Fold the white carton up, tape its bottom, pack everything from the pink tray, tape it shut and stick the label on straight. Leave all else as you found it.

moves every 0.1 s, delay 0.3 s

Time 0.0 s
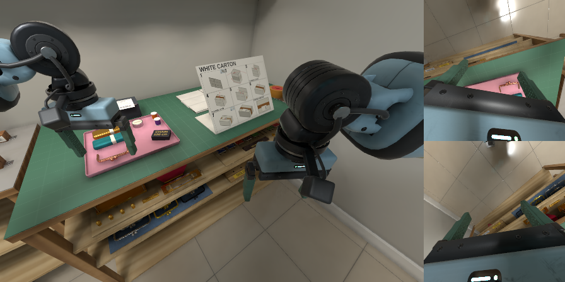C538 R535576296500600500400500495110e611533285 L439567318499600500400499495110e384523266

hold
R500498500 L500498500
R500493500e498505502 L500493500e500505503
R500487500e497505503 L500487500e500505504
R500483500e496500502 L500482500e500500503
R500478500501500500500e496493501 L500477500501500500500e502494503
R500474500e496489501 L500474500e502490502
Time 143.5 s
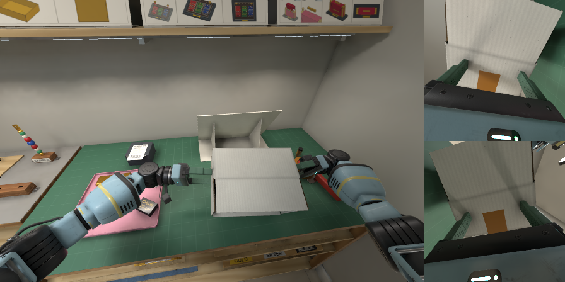C538 R569614343403505478504408462108e606599280 L502616338600506498495592538110e406603275

R493507498485504497500 L510502496484495496500e504510492
R493507497485504497500 L510502497485495496500
R493507497485504497500 L510501497485495497500
R493507498485504496500 L510501497484495498500
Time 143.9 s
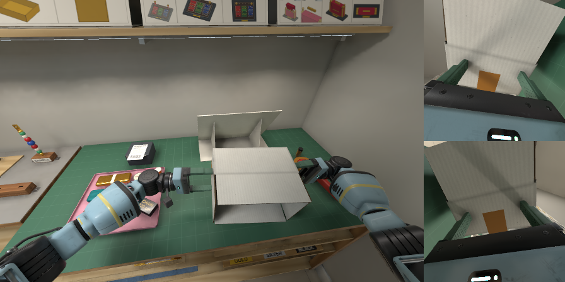C538 R570617342401500486502401487108e608602276 L503619337600502505497599513110e405607270

R493507498485504495500 L510501498484495498500
R493507497485503495500 L510501498485494498500e501505495
R494507497485503494500 L510501497485494498500e501505495
R494507497485503494500 L509500498485495498500
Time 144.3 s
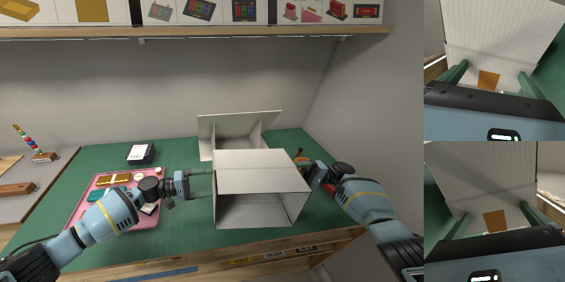C538 R570619342400499494500401511108e610604271 L503621336599502513499599489110e403608268

R494508497485503494500 L509500498484495498500
R494508498485503494500 L509500498484495498500
R493507498485503494500 L509499499485495498500
R493507497485502493500 L509498499485496498500
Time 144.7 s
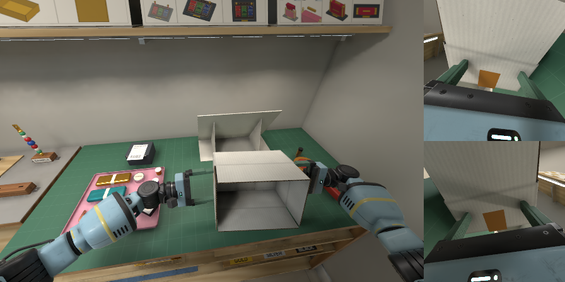C538 R571620342400502500498406533108e614605267 L504623335598506521501594467110e401608266

R494507497484501493500 L510497499484496498500
R494507497484501493500 L510497500484496498500
R493506497485500493500 L509497501485496499500e500490510
R493506497485500492500 L510496500485497499500
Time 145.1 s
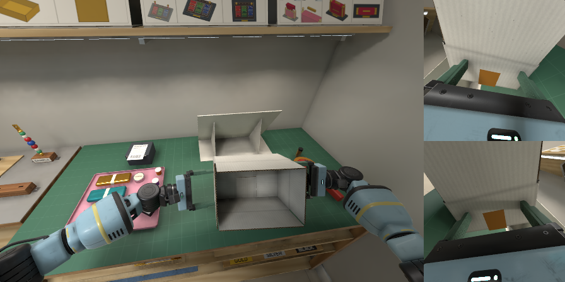C538 R572622342400508505496416554108e617605263 L504625334596513525503584446110e398604267

R493506496484499492500 L510496500484497498500
R493507496484499493500 L510497500484496498500
R492508496484498493500 L509498501484496499500
R492508496484498493500 L509499503484496498500
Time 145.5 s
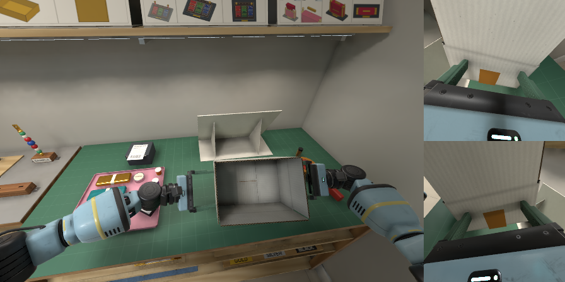C538 R573623342402516507494431572108e620603262 L505626334594521526505568427110e395598271

R492510496484497493500 L509501503484496498500e507496509
R492512497484497494500 L509503504485496498500e509499507
R492513496484496495500 L509505504485497497500e510501507
R491512497484496495500 L508505505484497497500e510503506
